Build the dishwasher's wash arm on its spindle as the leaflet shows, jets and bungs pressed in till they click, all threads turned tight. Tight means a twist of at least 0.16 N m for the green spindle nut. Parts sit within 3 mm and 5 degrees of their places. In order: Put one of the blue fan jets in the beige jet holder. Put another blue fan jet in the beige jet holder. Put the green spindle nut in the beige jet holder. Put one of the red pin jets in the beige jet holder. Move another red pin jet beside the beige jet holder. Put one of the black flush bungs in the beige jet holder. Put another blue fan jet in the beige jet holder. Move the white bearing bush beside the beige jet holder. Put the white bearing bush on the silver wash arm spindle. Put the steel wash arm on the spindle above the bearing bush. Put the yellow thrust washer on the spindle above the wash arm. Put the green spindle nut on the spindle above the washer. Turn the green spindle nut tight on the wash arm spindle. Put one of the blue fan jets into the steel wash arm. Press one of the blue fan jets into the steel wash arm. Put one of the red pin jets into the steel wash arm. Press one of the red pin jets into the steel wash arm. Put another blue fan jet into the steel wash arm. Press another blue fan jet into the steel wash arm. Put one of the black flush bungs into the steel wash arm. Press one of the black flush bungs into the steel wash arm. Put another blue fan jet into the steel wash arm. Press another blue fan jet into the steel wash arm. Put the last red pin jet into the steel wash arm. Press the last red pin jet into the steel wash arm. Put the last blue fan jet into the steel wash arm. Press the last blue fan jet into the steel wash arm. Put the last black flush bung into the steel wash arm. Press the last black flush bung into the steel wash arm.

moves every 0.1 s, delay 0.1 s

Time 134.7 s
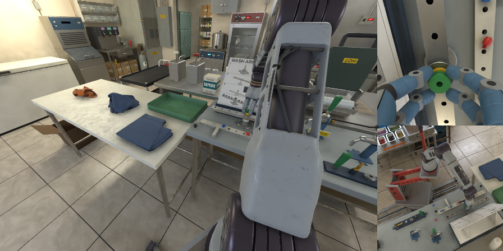C536 R591598423499600500443500418014t519484646i518515647m482514647r482486647e562497341 E469537

Rt500502499i500496499m500497499r500503499
Rt500505498i500491496m500493497r500507497
Rt500509496i500486493m500489494r500511494
R500500500500501500500t500510496m500489495r500511495
R500500500500520500500t500511496i500486494m500490496r500510496
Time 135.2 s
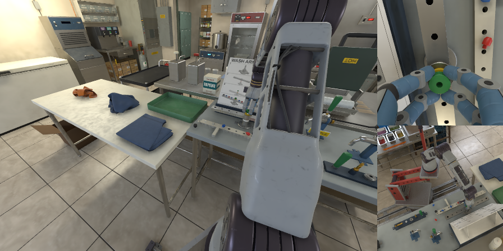C536 R591598423500600500443500418009t519486646i518511646m482506644r482494644e562497341 E469537

R499500500500543500500t500512495i500484493m500490495r500511495
R499500500500558500500t500513495i500483493m500488495r500513494
R499499501500562501500i500483492m500487494r500514493
R499499501501563501500t499510496i500485493m500486494
R499499501501563501500i500485493r500515493
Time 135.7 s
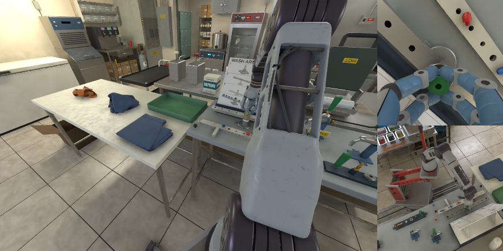C536 R591599423500600500401500486000t520491645i518506644m482505644r482494644e562497341 E469537

R499499500500563500500
R499499500500563501500
R499499500500563501500
R499500499500563501500
R498500499500563501500i500488494m500488494r500514494
